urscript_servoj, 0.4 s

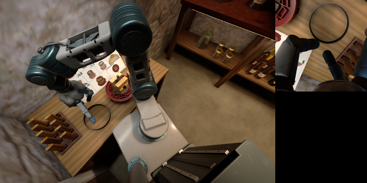R joints 13 -84 2 114 4 68 -26, 332 241 203, 0 -7 -100, -5 100 -7, 17, tips 0 -18 157, 124 0 138, 0 18 158, -124 0 139. Torso joints 585. Base. Camera -5 129 738, 40 -25 -88, -52 -85 0
servoj([0.2269, -1.4630, 0.0305, 1.9977, 0.0719, 1.1814, -0.4497])
rq_move(228)
set_thumb([0.000, -0.018, 0.157])
set_index([0.124, 0.000, 0.138])
set_middle([0.000, 0.018, 0.158])
set_ring([-0.124, 0.000, 0.139])
set_torso([0.585])
set_base([0.000, 0.000, 0.0000])

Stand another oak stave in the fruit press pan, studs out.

servoj([0.0524, -1.3992, 0.2122, 1.8203, 0.0951, 1.1822, -1.1716])
rq_move(229)
set_ring([-0.123, 0.000, 0.139])
set_base([0.000, 0.000, -0.0001])
